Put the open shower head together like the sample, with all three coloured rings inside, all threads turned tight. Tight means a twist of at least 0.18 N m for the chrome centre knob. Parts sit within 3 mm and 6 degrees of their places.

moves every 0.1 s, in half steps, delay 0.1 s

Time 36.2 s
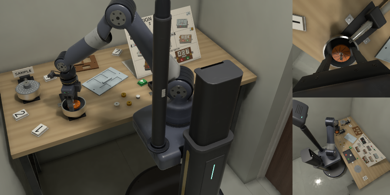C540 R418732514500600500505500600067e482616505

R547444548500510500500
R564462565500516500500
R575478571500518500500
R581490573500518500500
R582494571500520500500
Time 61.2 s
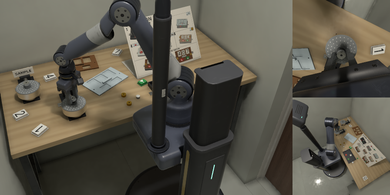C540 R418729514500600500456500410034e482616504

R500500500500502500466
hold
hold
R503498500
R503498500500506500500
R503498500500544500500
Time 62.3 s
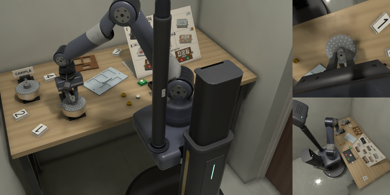C540 R418729514500600500403500474025e482616504

R503498500499608502500
R503498500500610500500
R501498498500608500500
R501498498500608500500
R500498500499608502500
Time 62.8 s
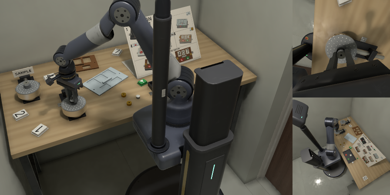C540 R418729514500600500428500569025e482616504

R500498500499608502500
R500498500500610500500
R500498500500608500500
R500498500499608502500
R502498501502608501500
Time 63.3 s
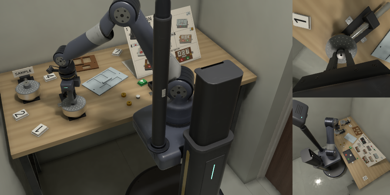C540 R418729514500600500522500598025e482616505

R502498501500608500500
R502498501499608502500
R502496501500608500500
R502496501500608500500
R502496501502608501500
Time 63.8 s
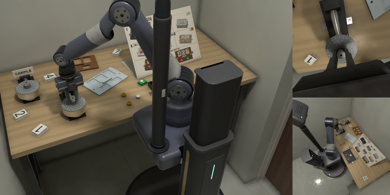C540 R418730514500600500595500532025e482616505

R502496501502608501500
R502496501500610500500
R502496501500610500500
R502496501502610501500
R502496501502610501500
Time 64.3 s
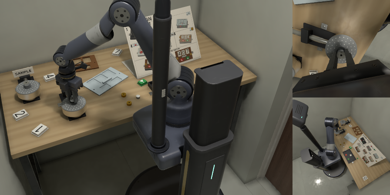C540 R418730514500600500576500435025e482616505

R502496501500608500500
R502496501500600500500
R502496501502564501500
hold
hold
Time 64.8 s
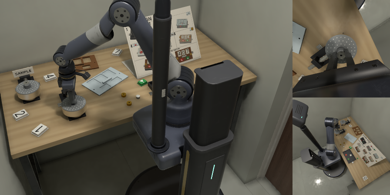C540 R418730514500600500507500400025e482616505

R503496500500500500500
hold
R503496500500500500510
R503496500500500500509
hold
R502500501
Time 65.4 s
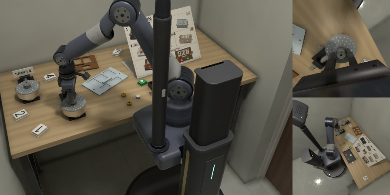C540 R418729514500600500507500400034e482616505

R502500501500492500500
R503500500500454500500
R503498500500414500500
R502498501500396500500
R502498501500394500500
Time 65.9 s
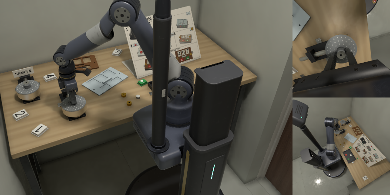C540 R418729514500600500558500418034e482616505

R503500500500392500500
R503500500500390500500
R502498501500392500500
R502498501500392500500
R503498500500392500500
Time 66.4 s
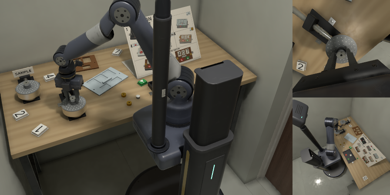C540 R418729514500600500600500507034e482616504

R503498500500392500500
R500498500500392500500
R502500501500392500500
R503500500500390500500
R503498500500392500500
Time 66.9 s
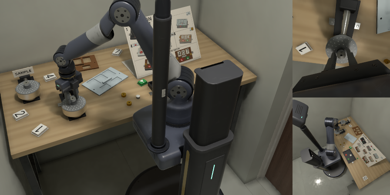C540 R418729514500600500545500589034e482616504

R502498501500392500500
R502498501500392500500
R503498500500392500500
R501498498500392500500
R500500500500392500500
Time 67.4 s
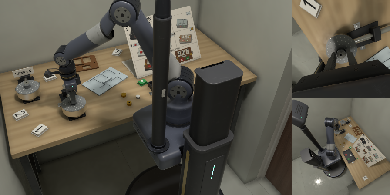C540 R418729514500600500448500585034e482616505

R502500501500390500500
R503498500500390500500
R503498500500392500500
R502498501502392501500
R502500501502390501500
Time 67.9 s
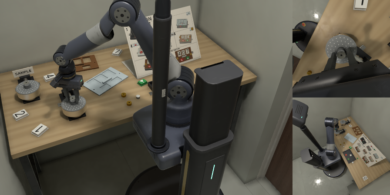C540 R418729514500600500400500499034e482616505

R503498500500392500500
R503498500500392500500
R502498501500392500500
R502500501500400500500
R502500501500436500500
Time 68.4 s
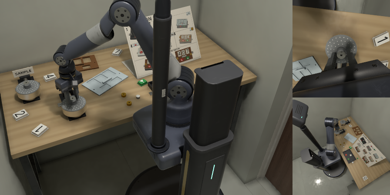C540 R418729514500600500448500415034e482616505

hold
hold
hold
R503498500500500500466
hold
hold
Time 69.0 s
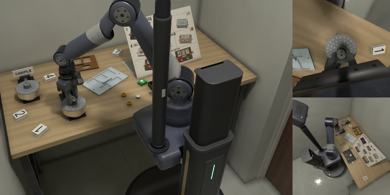C540 R418729514500600500456500410025e482616504

hold
hold
hold
R502498501500524500500
R502498501500568500500
R502498501500598500500
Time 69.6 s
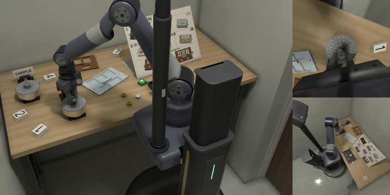C540 R418729514500600500436500423024e482616505

R502498501500606500500
R502498501500608500500
R502498501500610500500
R502498501500610500500
R502498501500608500500
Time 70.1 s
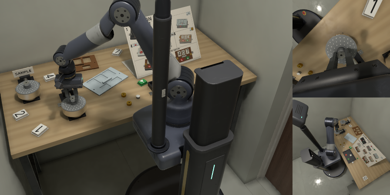C540 R418729514500600500401500514024e482616505

R502498501500608500500
R502498501500610500500
R502498501500610500500
R502498501500608500500
R502498501500608500500
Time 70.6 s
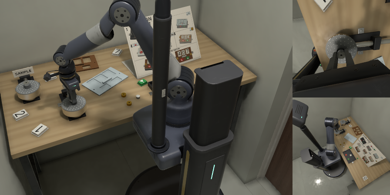C540 R418729514500600500461500592024e482616505

R502498501500608500500
R502498501500610500500
R502498501500610500500
R502498501500610500500
R502498501500608500500
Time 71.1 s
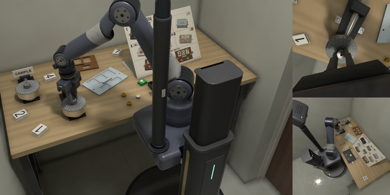C540 R418729514500600500559500581024e482616505

R502498501500608500500
R502498501500608500500
R502498501500608500500
R502498501500608500500
R502498501500608500500
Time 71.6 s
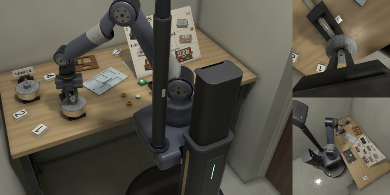C540 R418729514500600500600500492024e482616505

R502498501500610500500
R502498501500610500500
R502498501500610500500
R502498501500608500500
R502498501500608500500
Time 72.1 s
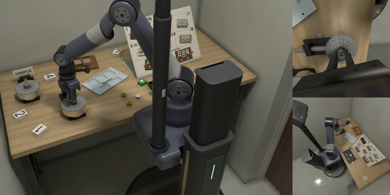C540 R418729514500600500544500410024e482616505

R502498501500586500500
R502496501500540500500
R502496501500510500500
hold
hold
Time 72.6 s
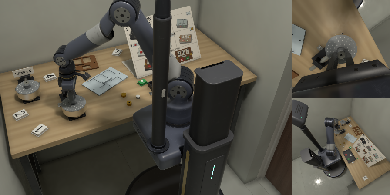C540 R418730514500600500507500400024e482616505

R502496501500500500510
hold
hold
R503500500
R503500500500474500500
R503500500500430500500
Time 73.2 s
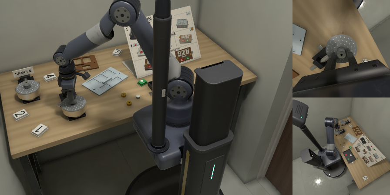C540 R418729514500600500509500400034e482616505

R501500498500402500500
R501498498500394500500
R503498500500392500500
R502498501500392500500
R502500501500392500500
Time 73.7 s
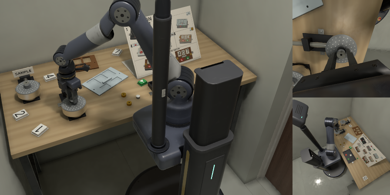C540 R418729514500600500585500448034e482616504

R502500501500392500500
R503498500500392500500
R503498500500392500500
R503498500500392500500
R502498501500392500500
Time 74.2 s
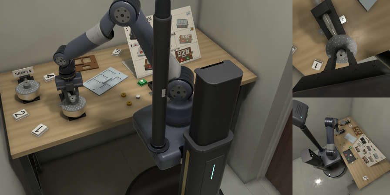C540 R418729514500600500589500546034e482616504

R502498501500390500500
R502500501500392500500
R503500500500390500500
R503498500500390500500
R501498498500392500500
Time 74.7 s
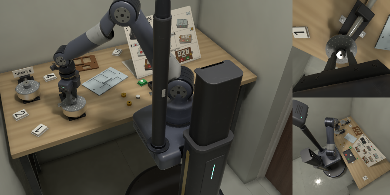C540 R418729514500600500507500600034e482616505

R500498500500390500500
R502500501500390500500
R502500501502394501500
R503498500502392501500
R503498500500392500500
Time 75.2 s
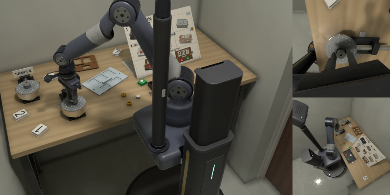C540 R418729514500600500418500557034e482616504

R502498501500392500500
R502498501500392500500
R503498500500390500500
R503500500500390500500
R503500500500390500500
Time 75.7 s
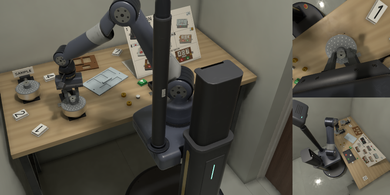C540 R418729514500600500409500459034e482616505

R502498501500390500500
R502498501502416501500
R502498501502462501500
R501498498500490500500
hold
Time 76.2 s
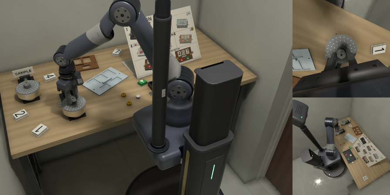C540 R418729514500600500456500410034e482616504

hold
R502500501500500500466
hold
hold
R503498500
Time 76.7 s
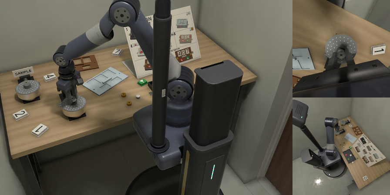C540 R418729514500600500456500410026e482616504

R503498500499526502500
R503498500499570502500
R503498500500598500500
R503498500500606500500
R503498500500608500500
